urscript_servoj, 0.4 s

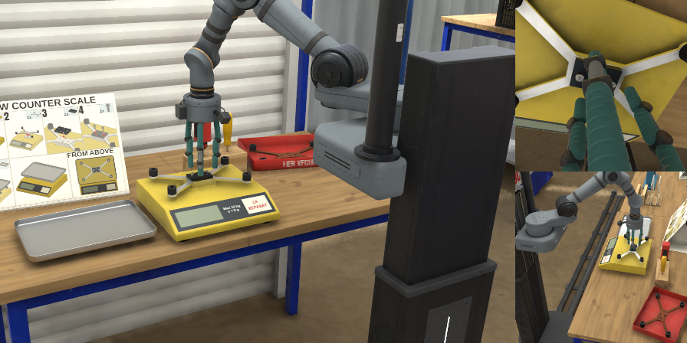R joints -34 5 50 101 -9 34 -39, 532 273 122, 1 0 -100, 86 -51 1, 62. Torso joints 868. Base. Camera -965 957 768, 80 -46 -37, -49 -87 3
servoj([-0.5900, 0.0895, 0.8720, 1.7592, -0.1593, 0.5865, -0.6815])
rq_move(132)
set_torso([0.868])
set_base([0.000, 0.000, 0.0000])

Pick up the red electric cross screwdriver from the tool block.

servoj([-0.5876, 0.0786, 0.7887, 1.7609, -0.1971, 0.6875, -0.6916])
